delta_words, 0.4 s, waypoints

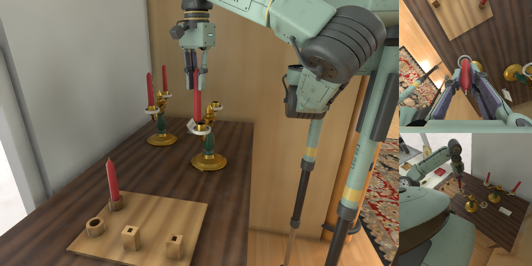R -6 117 643, 0 100 0, -76 0 65, 18. Base. Camera 440, 0 38 92, 100 0 0

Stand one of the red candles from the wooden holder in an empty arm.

R right 17 down 5 away 16 tipaway 0 close 7 B500500500
